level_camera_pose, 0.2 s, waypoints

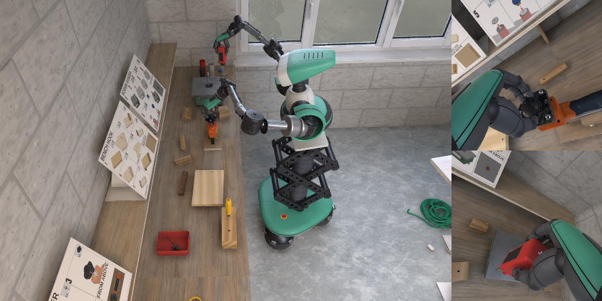R -51 1042 1983, -1 100 1, -96 -1 28, 35, tips 19 21 124, 21 72 126, 5 71 125, -12 67 121, -28 68 109. L -118 1232 1608, 0 100 1, 99 0 17, 29, tips 15 -25 124, 24 -69 125, 6 -68 125, -10 -43 56, -22 -42 51. Base. Camera 2256, -2 69 73, 100 3 0
R487760746499600501404499528035t500500500i500500500m500500500r500500500l500500500 L470808652500600501599500517029t500500500i500500500m500500500r500500500l500500500 B500500500

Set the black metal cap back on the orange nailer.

R487760746499600501404499528021t502541484i499477493m500487495r501495498 L470809652500600501599500516014t501485496i499506498m500508497
